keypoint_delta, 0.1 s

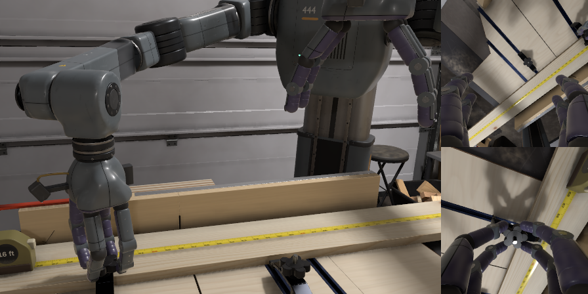R -188 363 573, -1 100 0, -56 -1 83, 21, tips 23 -20 175, 22 20 175, -22 20 175, -22 -23 176. L 191 104 554, 0 100 -1, -87 0 50, 151, tips 22 88 176, 22 -88 176, -22 -88 176, -22 88 176. Camera 449, 0 29 96, 100 -1 0

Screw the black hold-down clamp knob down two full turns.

R499499500482500508520500492t500511496i500486494m500482493r500519493 L500500500500500501500499501
